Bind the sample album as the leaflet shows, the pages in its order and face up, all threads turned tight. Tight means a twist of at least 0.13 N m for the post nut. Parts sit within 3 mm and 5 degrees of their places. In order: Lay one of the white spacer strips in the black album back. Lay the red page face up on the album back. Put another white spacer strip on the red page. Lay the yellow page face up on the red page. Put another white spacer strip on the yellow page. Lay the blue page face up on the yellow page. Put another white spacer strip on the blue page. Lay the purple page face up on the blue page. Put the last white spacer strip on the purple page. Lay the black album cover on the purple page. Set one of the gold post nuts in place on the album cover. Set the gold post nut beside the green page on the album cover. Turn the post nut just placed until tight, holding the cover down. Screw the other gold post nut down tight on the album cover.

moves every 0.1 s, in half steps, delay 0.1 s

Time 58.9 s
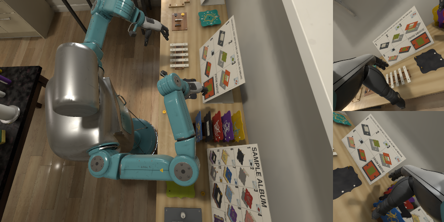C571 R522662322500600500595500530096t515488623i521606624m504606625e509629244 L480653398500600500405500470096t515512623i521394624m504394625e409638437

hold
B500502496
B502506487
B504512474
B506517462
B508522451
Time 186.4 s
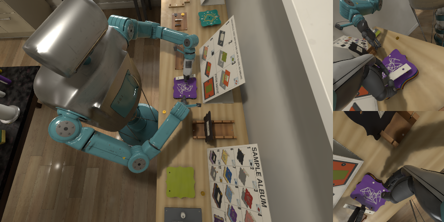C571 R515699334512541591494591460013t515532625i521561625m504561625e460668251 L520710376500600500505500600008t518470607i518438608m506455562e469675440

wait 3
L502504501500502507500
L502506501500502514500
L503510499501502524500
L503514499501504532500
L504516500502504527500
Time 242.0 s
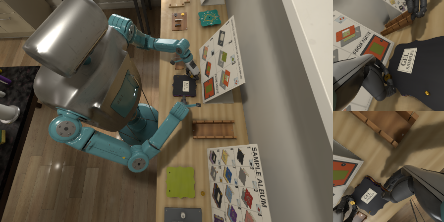C571 R515699334513541590495591459013t515533625i521561626m504561626e459669251 L531716379500600500424500565006t517468606i518439607m506455563e454688430

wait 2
R490486501 Lt501498499i501504499
R479468499 Lt499500500i500501500
R464446494499498497500 Lt500501500i500499500
R451434480500496496500 Lt500502500i500498500
R445432456502490489500 L498496499t500503500i500498499
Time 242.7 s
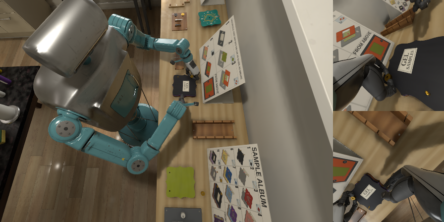C571 R511693333513541590495591459013t515533625i521561626m504561626e459668249 L531716379500600500424500565007t517469607i518438608m506455563e454688430

R445440427503484481500 L498488499t500500499i500501500
R447452397504478472500 L500472500t499505499i499495499m500500501
R449462380504474467500 L500456500t500506500i499492500m500501506
R450464373504472467500 L500442500m500501508
R453466373504472467500 L500432500i499496500m500501508
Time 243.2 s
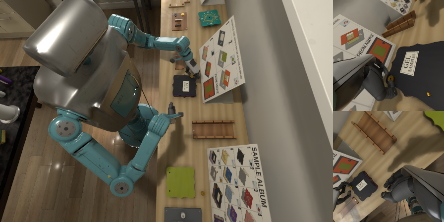C571 R497678312507537593519591462013t515533625i521561626m504561626e444664226 L531711379500600500424500565015t517474606i517433607m506456564e456687431

R453466373504472464500 L500430500m500500506
R451466372504472464500 L500434500
R450466373505472465500 L500448500m500500502
R454466376505472465500 L500466500m500500501
R456466379504474467500 L500484500
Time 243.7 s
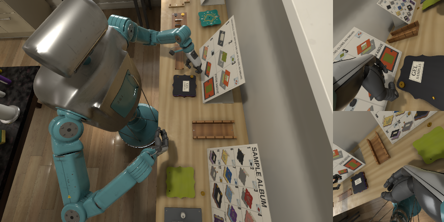C571 R484669278495533594555580475013t515533625i521561626m504561626e409650206 L531694379500600500424500565019t517477607i517429607m506457573e465683433

R460470392502476471500
R469476419501482477500
R479484447501488484500
R490492475503492492500
hold
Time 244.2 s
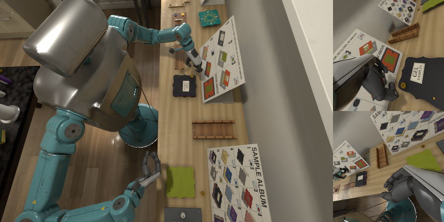C571 R474662254487533593575565488013t515533625i521561626m504561626e389632203 L531692379500600500424500565019t517477607i517429607m506457574e466682433

R500502500500500500500
hold
hold
hold
R500500500 B500500497
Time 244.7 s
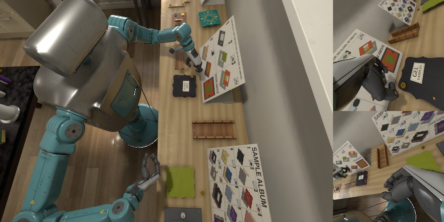C571 R474662253486533593576564489013t515533625i521561626m504561626e389632203 L531692379500600500424500565019t517477607i517429607m506457574e466682433

B501498488
B503496474
B504494461
B504492449
B505490440
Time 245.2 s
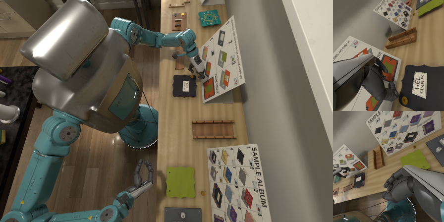C571 R466662245495533594575564482013t515533625i521561626m504561626e380632203 L534692365499600500431500572019t517477607i517429607m506457574e474682427

B506489433
B506489429
B506489427
B506489428
B506489432
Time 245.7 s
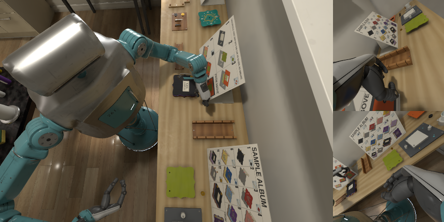C571 R440662226520533592567564463013t515533625i521561626m504561626e346631208 L537692324499600500452500588019t517477607i517429607m506457574e495682401

B505490438
B504492446
B503493457
B503495469
B502497482
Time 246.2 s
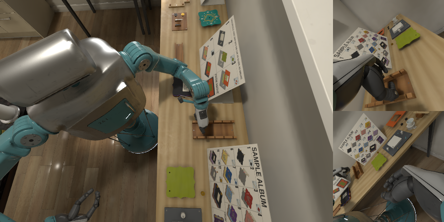C571 R416662217539533586558564450013t515533625i521561626m504561626e319631220 L532692293499600500471500596019t517477607i517429607m506457574e507682374

hold
hold
L502500482 B500500500
L504500457
L505502425500498500500
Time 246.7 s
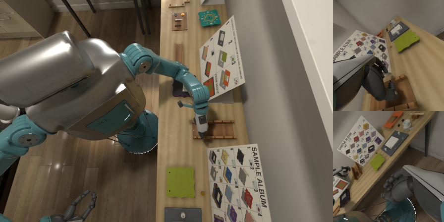C571 R414662216540533586557564449013t515533625i521561626m504561626e316632222 L531692287499600500473500596019t517477607i517429607m506457574e509682369

L505504399500496500500
L507506381
L508510372498496499500
L508512368498496499500e495496381
L507512369498496499500
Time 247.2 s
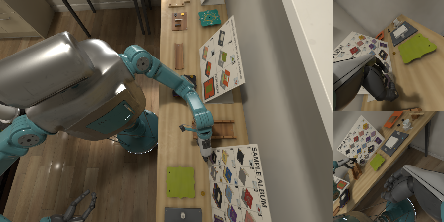C571 R414662216540533586557564449013t515533625i521561626m504561626e316632222 L534694259499600501470499596019t517477607i517429607m506457574e514682345

L506512371
L507516377497496498500
L506524394
L503532417
L504542438498498499500
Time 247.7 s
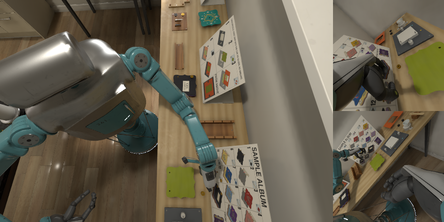C571 R414662216540533586557564449013t515533625i521561626m504561626e316632222 L536699228499600501468499595019t517477607i517429607m506457574e511676317

L504548453e491488470
L501550461e497486479
L502544463e496488481
L503534473498498499500e493492481
L502524482e491496487
